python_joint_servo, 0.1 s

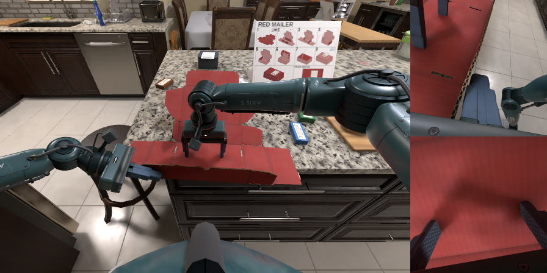R joints 92 11 -102 83 -90 78 -107, 479 3 930, 5 0 -100, 2 100 0, 100. L joints 60 69 -82 115 -44 41 -80, 379 130 952, 3 -89 -46, -100 -3 -1, 0. Torso joints 413. Base. Head 0 43. Camera 110 0 1347, 73 0 -68, 0 -100 0
right.servo_j([1.603, 0.195, -1.777, 1.452, -1.563, 1.362, -1.862])
right.gripper.move(0.100)
left.servo_j([1.045, 1.212, -1.434, 1.999, -0.777, 0.712, -1.391])
left.gripper.move(0.000)
torso.move(0.413)
base.move(0.000, 0.000, 0.000)
head.move(0.000, 0.751)

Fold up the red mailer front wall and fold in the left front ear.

right.servo_j([1.580, 0.192, -1.791, 1.450, -1.568, 1.347, -1.861])
left.servo_j([0.994, 1.278, -1.413, 1.990, -0.723, 0.757, -1.484])
torso.move(0.412)
